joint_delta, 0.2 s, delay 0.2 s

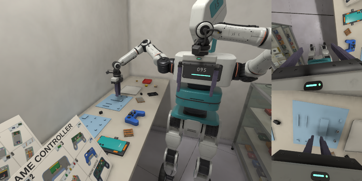R joints 63 141 -98 106 -75 60 -133, 33 -640 81, 0 0 -100, -100 -3 0, 27. L joints 125 10 -90 87 124 -98 80, 376 -15 347, 0 0 -100, 0 -100 0, 128. Torso joints 405. Base. Camera 1054 4 611, -84 -39 -38, -42 91 -1

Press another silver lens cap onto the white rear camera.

R499499501500499500502500 L499500499498499500498500 B422500499
